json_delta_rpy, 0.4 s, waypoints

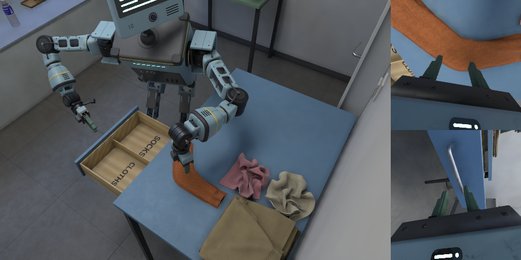R 388 -288 724, 52 76 -39, 24 31 92, 35. L 605 260 861, 0 -1 -100, 76 65 0, 60. Base. Camera 1282 486 1962, -62 -15 -77, -21 98 -3

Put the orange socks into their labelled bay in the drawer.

{"right": {"position": {"x": -0.3, "y": -7.1, "z": 1.0}, "rotation": {"roll": 0.0, "pitch": 0.0, "yaw": -1.5}}, "left": {"position": {"x": 16.2, "y": 4.6, "z": -10.0}, "rotation": {"roll": 0.3, "pitch": -0.5, "yaw": -1.3}}, "base": {"forward": -0.2, "left": 0.2, "turn_left": 0.0}}
